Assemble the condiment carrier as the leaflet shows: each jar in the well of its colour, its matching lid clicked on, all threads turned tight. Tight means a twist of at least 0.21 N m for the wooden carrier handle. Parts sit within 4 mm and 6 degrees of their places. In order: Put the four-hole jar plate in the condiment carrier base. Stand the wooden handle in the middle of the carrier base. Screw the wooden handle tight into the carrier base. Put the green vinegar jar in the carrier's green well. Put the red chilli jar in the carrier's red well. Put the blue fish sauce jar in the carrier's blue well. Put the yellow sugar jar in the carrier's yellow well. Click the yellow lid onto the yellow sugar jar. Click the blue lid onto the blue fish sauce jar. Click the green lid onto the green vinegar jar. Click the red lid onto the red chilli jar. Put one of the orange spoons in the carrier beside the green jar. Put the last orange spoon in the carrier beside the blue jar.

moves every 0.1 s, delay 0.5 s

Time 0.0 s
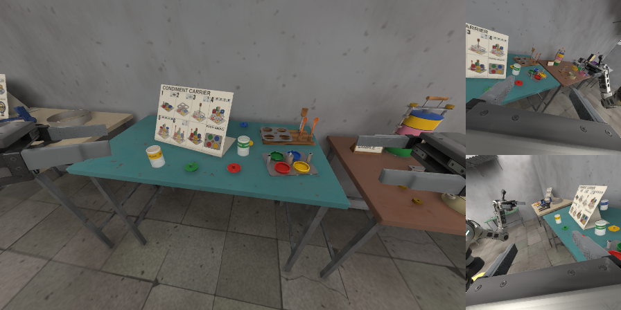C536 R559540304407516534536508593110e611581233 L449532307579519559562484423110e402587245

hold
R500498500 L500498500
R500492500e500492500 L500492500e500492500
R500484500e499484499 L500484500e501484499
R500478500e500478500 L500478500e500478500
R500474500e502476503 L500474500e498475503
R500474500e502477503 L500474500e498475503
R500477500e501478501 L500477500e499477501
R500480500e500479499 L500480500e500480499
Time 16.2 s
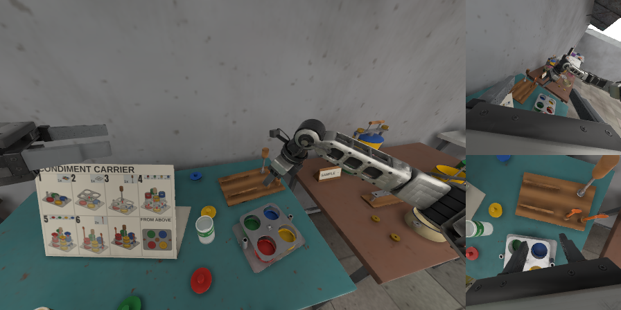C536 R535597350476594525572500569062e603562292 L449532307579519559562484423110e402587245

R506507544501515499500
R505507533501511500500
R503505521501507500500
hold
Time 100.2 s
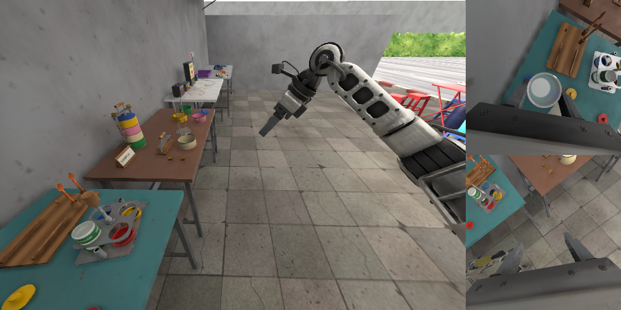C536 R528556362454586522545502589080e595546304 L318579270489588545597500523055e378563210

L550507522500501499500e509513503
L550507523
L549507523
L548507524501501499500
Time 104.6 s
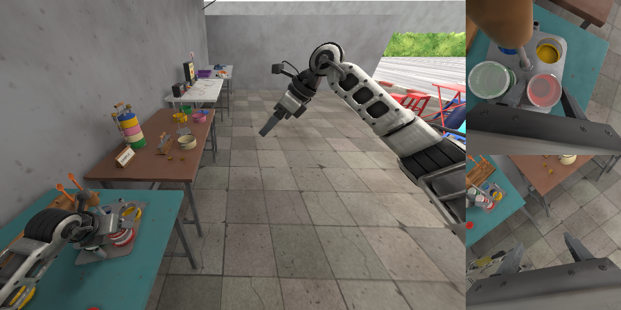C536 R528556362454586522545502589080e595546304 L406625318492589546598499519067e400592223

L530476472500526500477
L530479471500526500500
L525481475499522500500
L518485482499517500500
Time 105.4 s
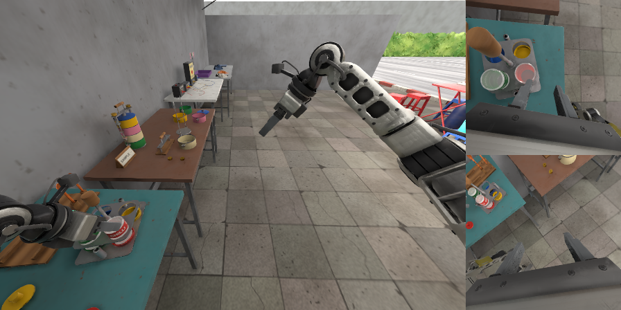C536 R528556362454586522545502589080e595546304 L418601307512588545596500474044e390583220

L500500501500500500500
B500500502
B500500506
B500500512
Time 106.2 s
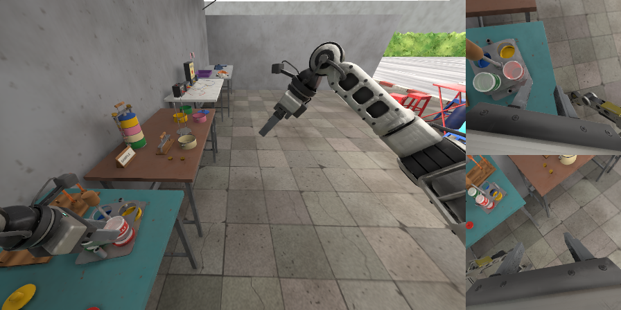C536 R528556362454586522545502589080e595546304 L424597301520589542591500458044e388580219

R499500501 B500500535
B500500539
B500500544
B500500548
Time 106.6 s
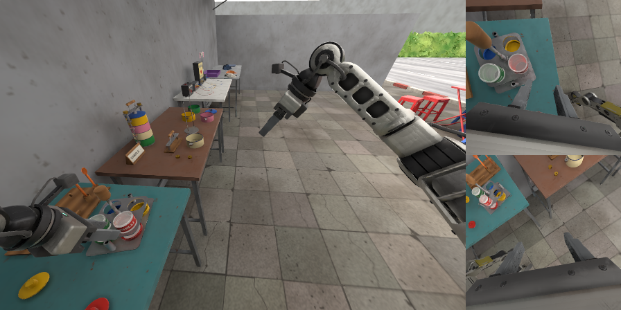C536 R528556362454586522545502589080e596546304 L424597301520588542591500458044e388580220

B499500551
B499500555
B500500559
R499500500 B500500563
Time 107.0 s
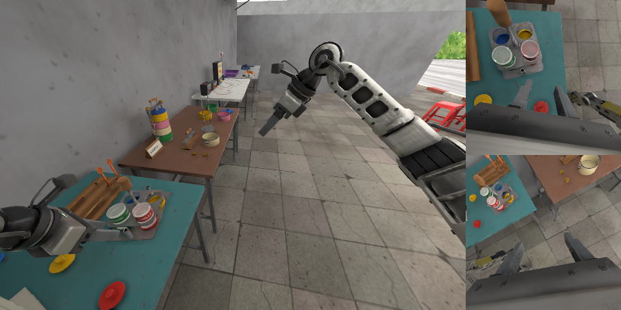C536 R527556362454586522545502589080e596546303 L423597301520588542591500458044e387580220

B499500566
L500500499 B499500569
B500500571
R500500500 B500500574
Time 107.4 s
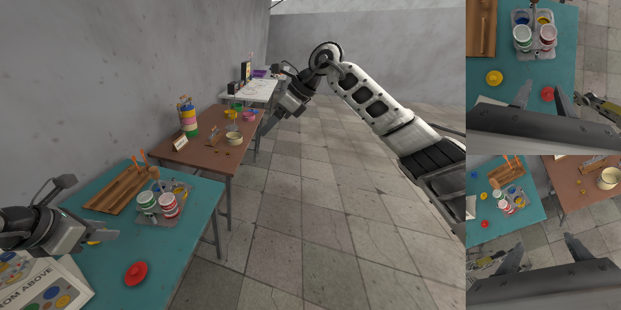C536 R527556362454586522545502589080e597546302 L423597301520588542591500458044e387580221

B499500577
B499500579
B499500581
B500500583
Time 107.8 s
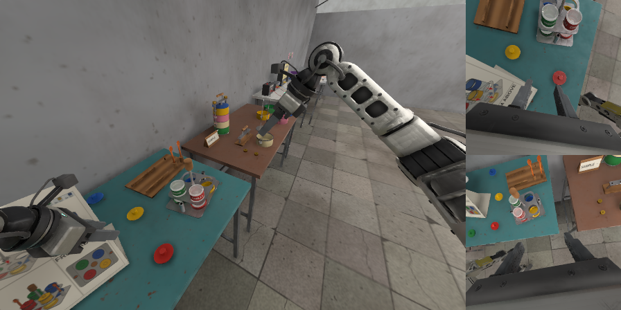C536 R527556362454586522545502589080e597546302 L423597301520588542591500458044e387580221

B500500584
L499500500 B500500585
B499500586
B499500587
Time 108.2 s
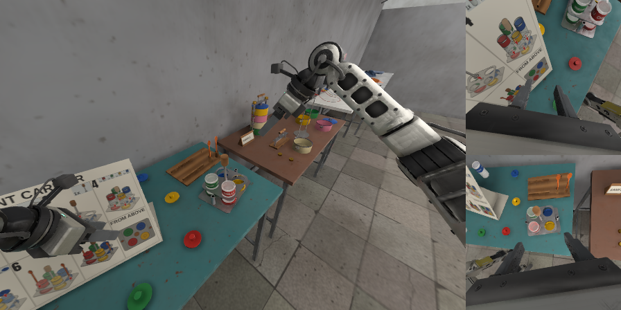C536 R527556362454586522545502589080e597546302 L423597301520588542591500458044e388580221

B499500588
B499500588
R499500500 B499500587
B500500587
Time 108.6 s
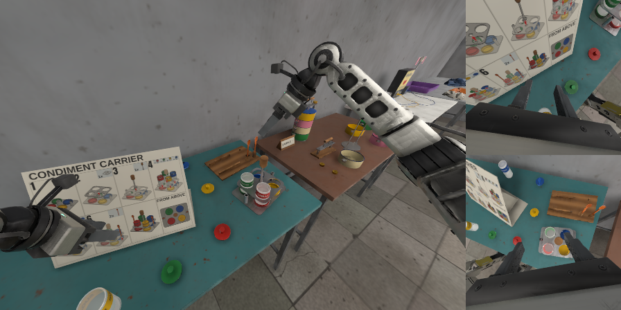C536 R527556362454586521545502589080e598546302 L423597301520588542591500458044e387580222

R500500500 B500500586
B499500585
B499500584
B499500583
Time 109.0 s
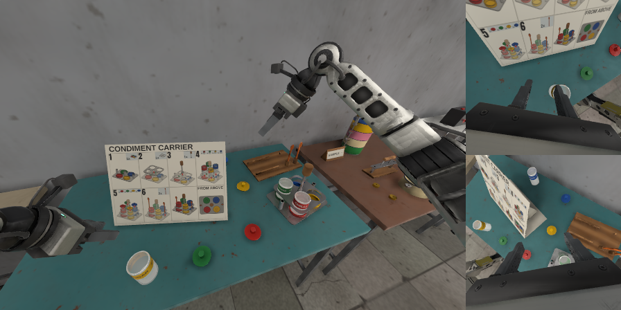C536 R527556362454586521545502589080e598546302 L423597301520588542591500458044e387580222

B500500581
B500500579
B499499577
B499500575
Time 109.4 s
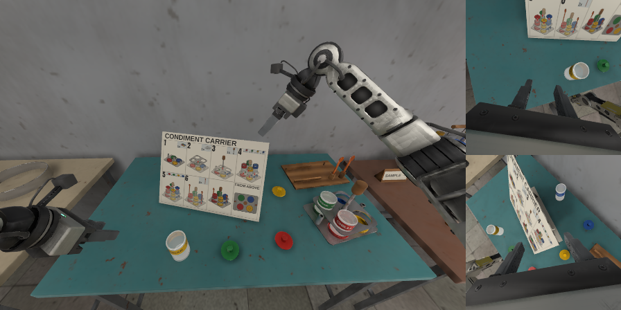C536 R527556362454586521545502589080e597546302 L423597301520588542591500458044e387580221

B499500572
B500500569
B500500566
R501500500 L501500500 B500500563
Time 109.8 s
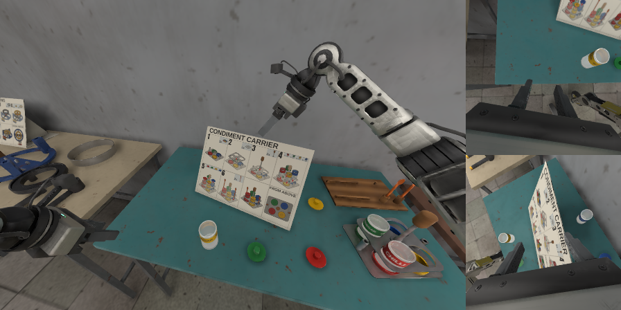C536 R527556362454586521545502589080e597546302 L423597301520588542591500458044e387580221

B499500560
B499500556
B500500552
R501500500 B500500548
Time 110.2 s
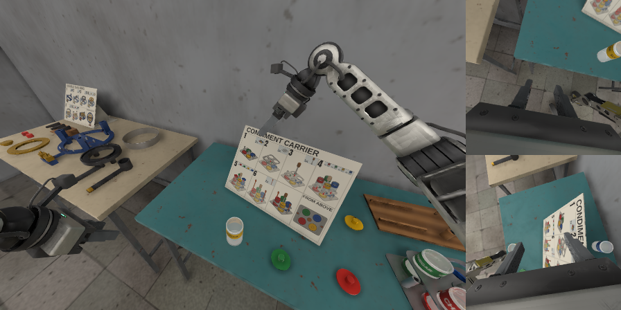C536 R527556362454586521545502589080e597546302 L423597301520588542591500458044e387580221

R501500500 B500500544
B499500539
B500500535
B500500531
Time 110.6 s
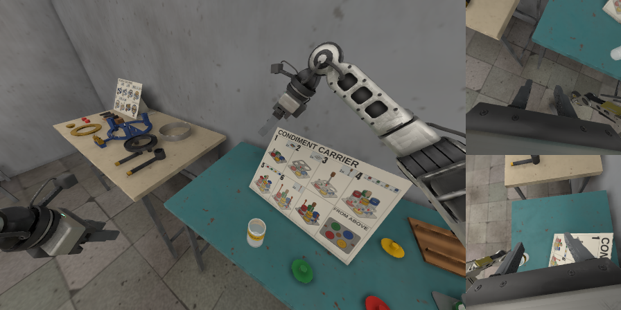C536 R527556362454586522545502589080e596546303 L423597301520588542591500458044e387580220

L501500501 B500500526
B500500521
B500500517
R501500500 B500500512
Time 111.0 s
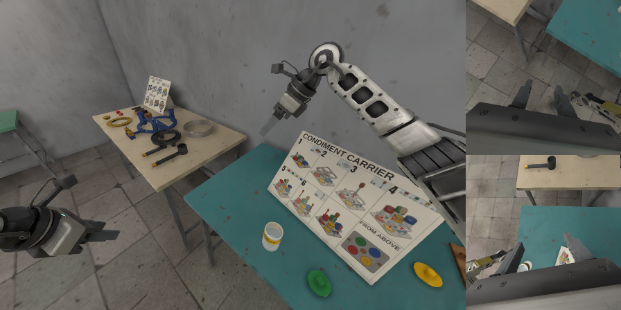C536 R527556362454586522545502589080e596546303 L423597301520588542591500458044e387580219

B500500507
hold
hold
hold
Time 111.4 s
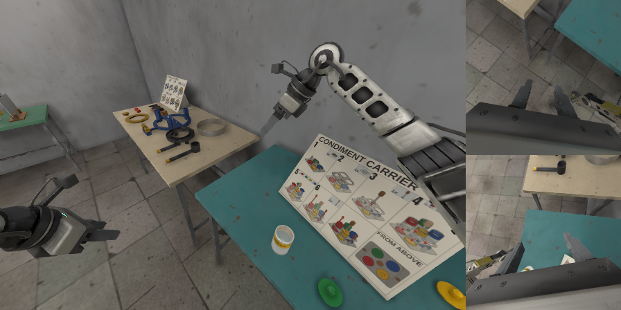C536 R527556362454586522545502589080e595546304 L424597301520588542591500458044e388580219

Re503495499
Re508486497
Re512478495
Re511476495
Re509479495
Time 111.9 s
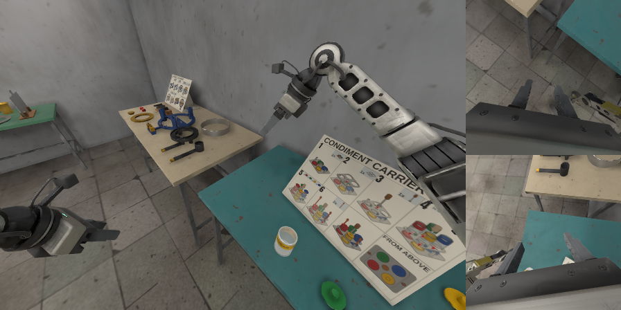C536 R528556362454586522545502589080e595546304 L424597301520588542591500458044e387580218

Re507480496
Re506480495 Le500498499
Re505479495
Re504479495
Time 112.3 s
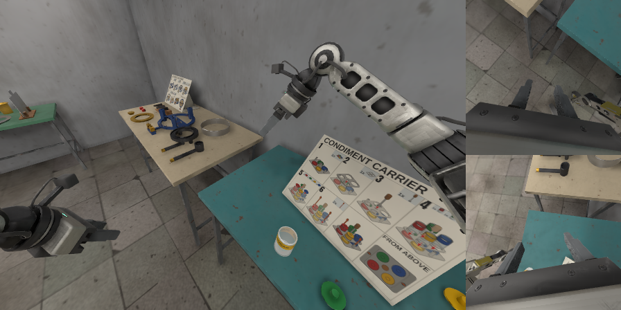C536 R527556362454586522545502589080e598541303 L424597301520589542591500458044e387580218

Re502479496
Re502479495
Re501480495
Re500482496
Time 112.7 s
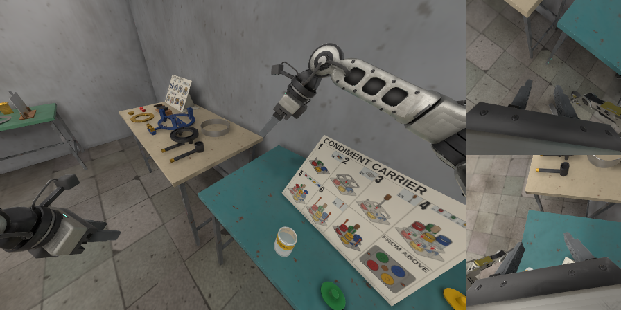C536 R527557362454586522545502589080e601532301 L424597301520588542591500458044e388580218

Re499481496
Re498479495
Re497480495
Re496480495
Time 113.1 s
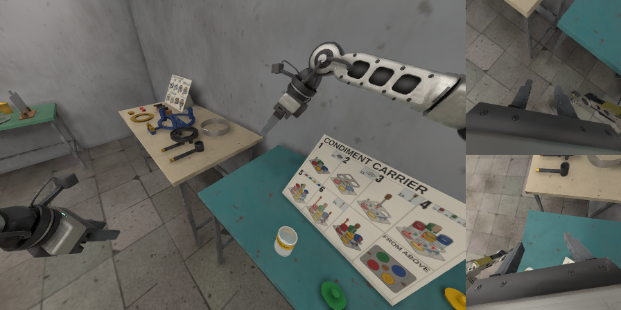C536 R527556362454586522545502589080e603523299 L423597301520588542591500458044e387580218

Re495479495
Re494479495
hold
Re497492498
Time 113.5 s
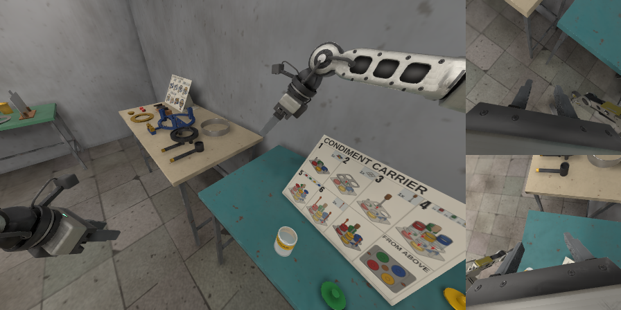C536 R528556362453586522545502589080e602514297 L423597301520589542591500458044e387580218

hold
hold
R513503498499504499500e510509496
R527507496498509498500e520517491
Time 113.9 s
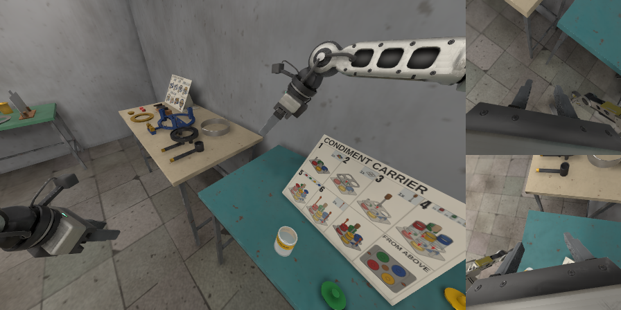C536 R528556362453586522545502589080e600505295 L424597301520588542591500458044e387580218

R541509496497513498500e526523486
R550509498497515497500e527523482
R555508500497516497500e523518481
R555506503497517497500
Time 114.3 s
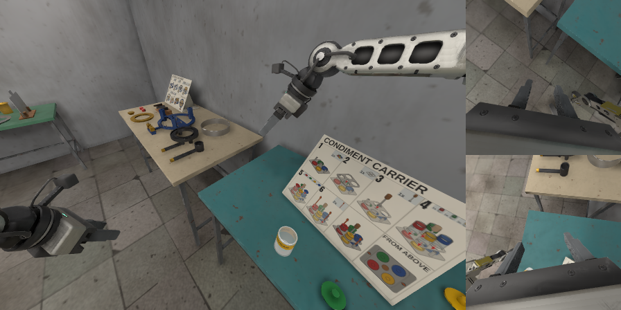C536 R528556362453586522545502589080e599503295 L424597301520589542591500458044e387580218

R555504506497517497500
R555502509496516497500
R555501512496516498500
R554500514497516498500
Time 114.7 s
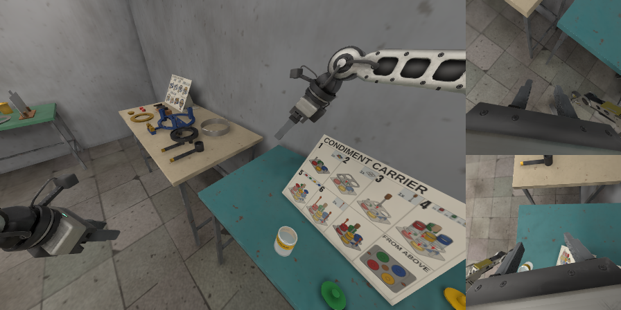C536 R544559360461588526560503580080e609512289 L423597301520588542591500458044e387580218

R554501515498516498500
R554503515498516498500
R553507514498516498500
R552511513499516498500
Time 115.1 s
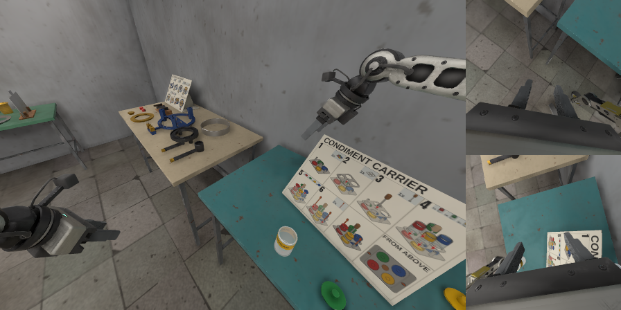C536 R568561362471591530578504563080e616517282 L424597301520588542591500458044e387580218

R551517510499515498500
R550523507499515499500
R547529502499515499500
R543534498500515499500
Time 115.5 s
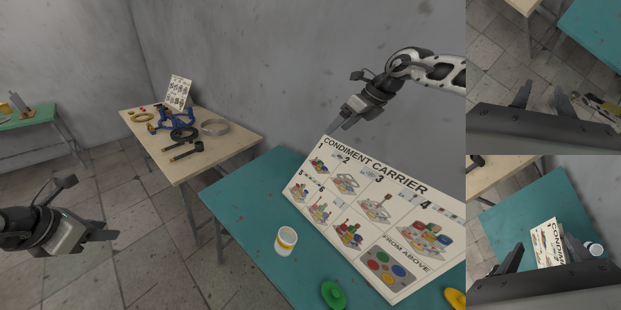C536 R591562368480593532591505542080e617519281 L424597301520588542591500458044e387580218

R538539494500515499500
R534542491500515498500
R529545489501515498500
R526546486501515499500
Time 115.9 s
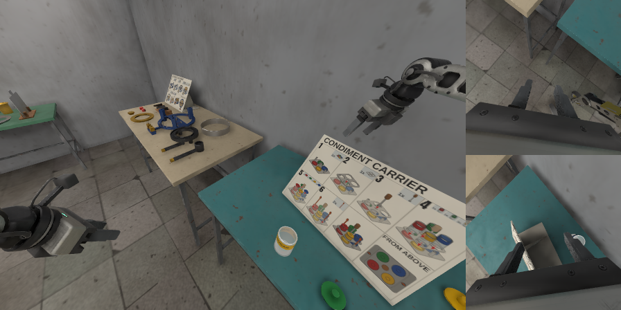C536 R613569372490594533598504520080e617521282 L424597301520588542591500458044e387580218

R523545484501514499500
R519542484500512499500e505513494
R514534487500509499500e504511495
R509524491500507499500e502507498
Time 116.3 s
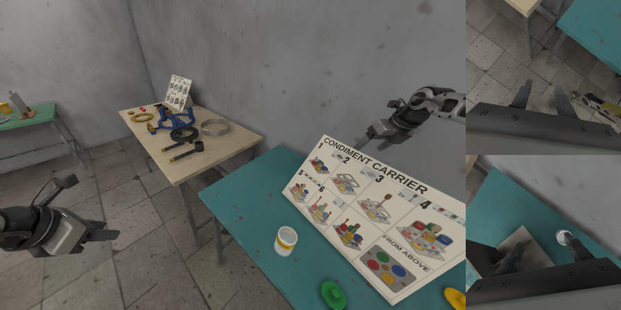C536 R630585370499594534600502498080e618526281 L424597301520588542591500458044e387580218

R504512495500504499500e501503500
R501504498e500501500
Re500500500
hold
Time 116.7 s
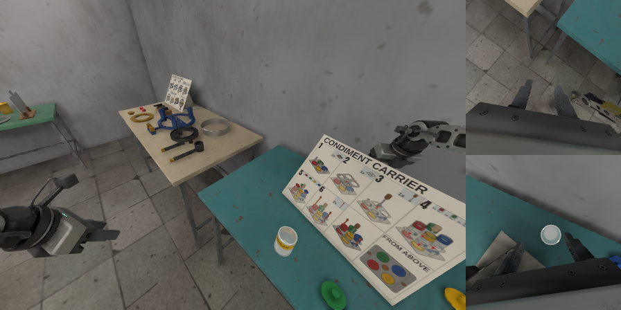C536 R640604364507594534597501477080e621532278 L423597301520588542591500458044e387580218

hold
R500510504
R501521507501500500500
R502526508
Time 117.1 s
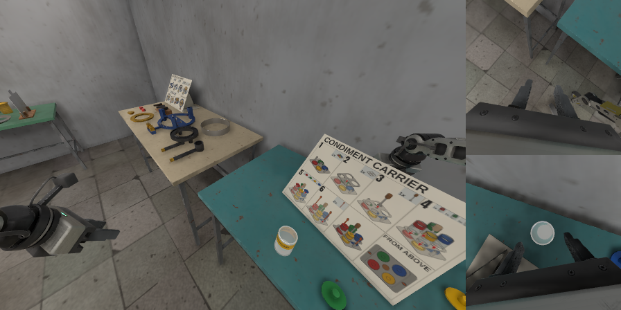C536 R643611361511594534596500471080e621534277 L424596301520589542591500458044e387579218

R502525508
R502521508
R502516506
R501508503
R500502501
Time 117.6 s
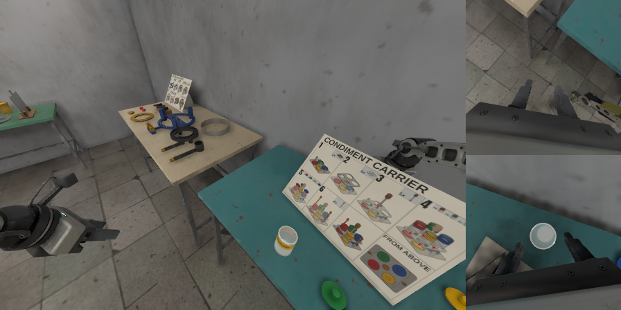C536 R643616363511593534596500471080e619535280 L424596301520589542591500458044e387579218

hold
R500500500500500501471
hold
hold
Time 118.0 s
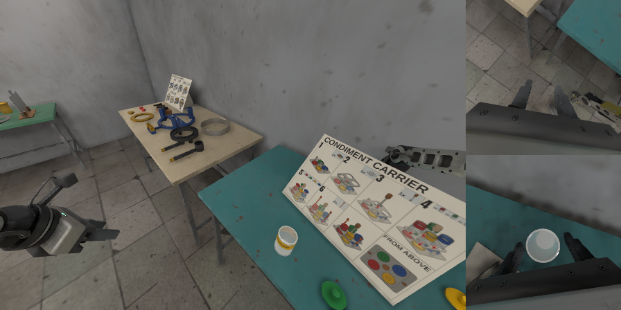C536 R644625366511593534596500471080e614540287 L424596301520589542591500458044e387579218

hold
hold
hold
R499487500500495500505
R497474501500489500500
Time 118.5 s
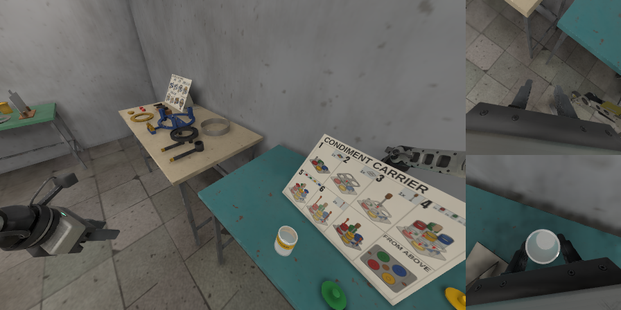C536 R644625366510593535596501471054e614541287 L424596301520589542591500458044e387579218

R491461502500483500500
R485454502500477500500
R481451503500474500500
R479452502500474500500
R479453503500474500500
R481455502500476500500
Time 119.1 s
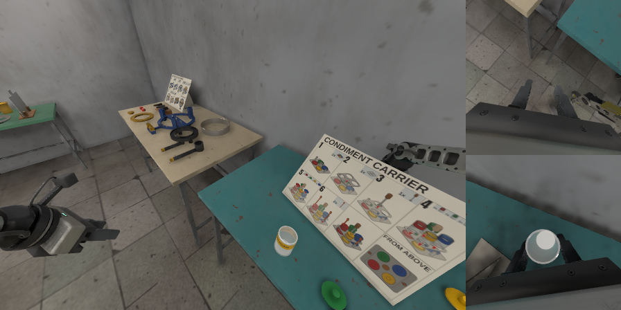C536 R643619366507593535598501478055e616538285 L423596301520589542591500458044e387579218

R485465502500481500500
R490476501500487500500
R495487501500493500500
hold
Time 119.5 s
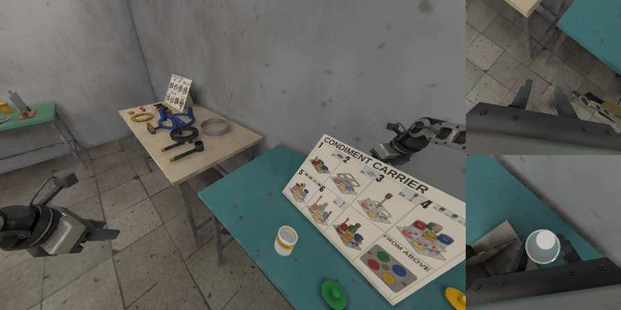C536 R636599367495593536599500514055e619533280 L424596301520589542591500458044e387579218

R500500500
hold
hold
B493500493
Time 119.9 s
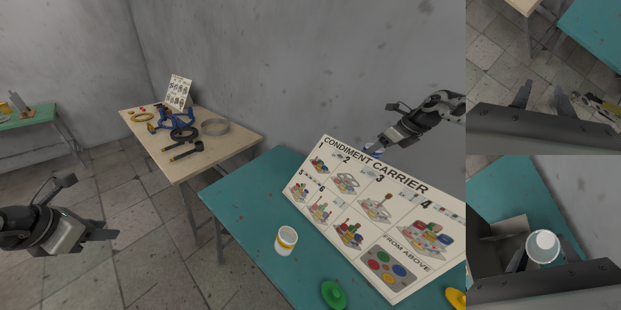C536 R630584368485593533591500542055e619530280 L424596301520589542591500458044e387579218

B481500479
R502499497 B466501463
L502498498 B455502451
R502499497 B446503441
B440504435
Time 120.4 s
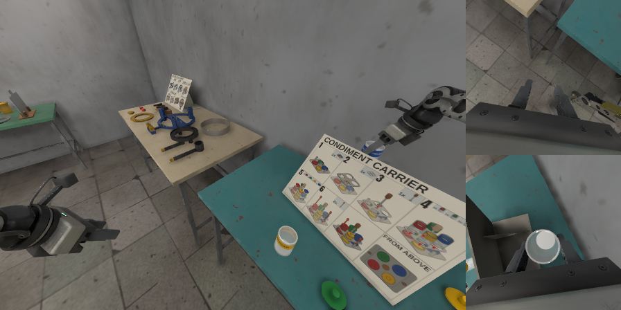C536 R629583368484593533590500544055e619529280 L424596301520589542591500458044e387579218

B438504432
B439504433
L500500501 B443503437
B451502446
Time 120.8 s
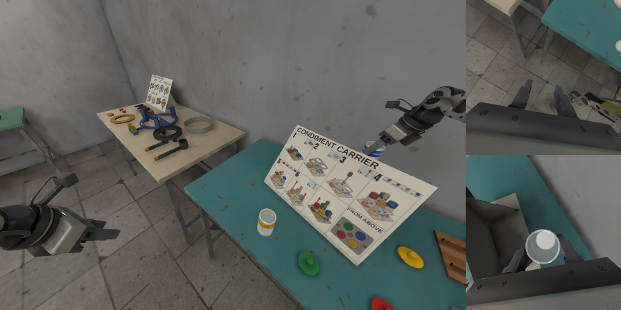C536 R629583368484593532590500544055e617529285 L424596301520589542591500458044e387579219

R499500501499500500500 B462502457
L499501501 B474501471
R497500503 L498501501 B487501485
R497500503 L498501500 B499500491
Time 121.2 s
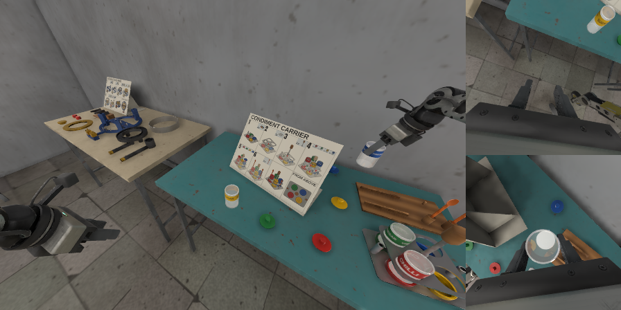C536 R630583367484593533590500544055e617529286 L424596301520589542591500458044e386580219

B508500482
R500501501 L500501501 B514499465
R503501499 B519499449
L501500501 B522499439
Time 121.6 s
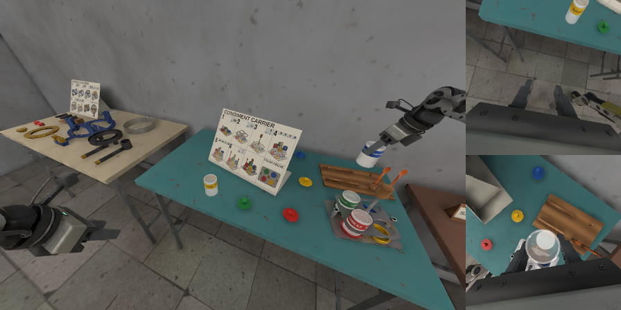C536 R629583368484593532590500544055e618529282 L424596302520588542591500458044e387580220

R501500499 B524499433
B524498432
L501499500 B523498436
B519499445
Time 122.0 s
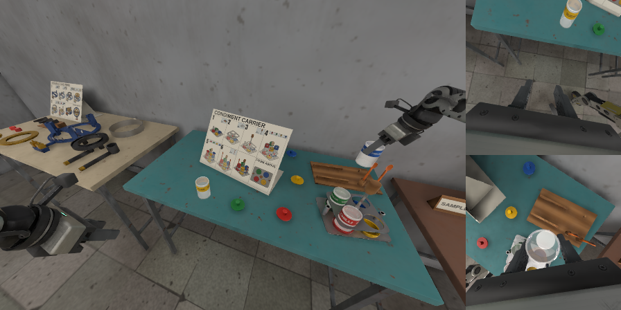C536 R629582368484593532590500544055e618529282 L424596301520588542591500458044e388579215

R499500500 B515499458
L499500499 B509500473
R499500501 L499500499
R498499501 L499500498
